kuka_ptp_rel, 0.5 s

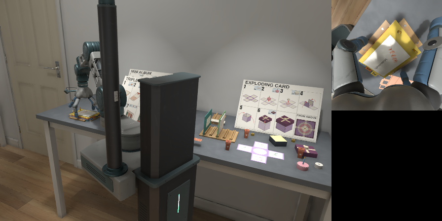R joints 5 5 37 87 0 56 59, 663 -97 40, 0 0 -100, 35 -94 0, 131, tips 0 -75 158, 123 0 139, 0 75 158, -123 0 139. Torso joints 582. Base. Camera -678 553 557, 66 -68 -33, -71 -70 3

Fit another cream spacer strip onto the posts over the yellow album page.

PTP_REL {A1 0.14, A2 0.85, A3 -9.63, A4 -7.59, A5 0.83, A6 17.30, A7 3.49}
GRIP(126.1)
SET_thumb({thumb_x 0.0, thumb_y 2.5, thumb_z 0.0})
SET_index({index_x 0.6, index_y 0.0, index_z -0.2})
SET_middle({middle_x 0.0, middle_y 0.9, middle_z 0.0})
SET_ring({ring_x -0.9, ring_y 0.0, ring_z -1.1})
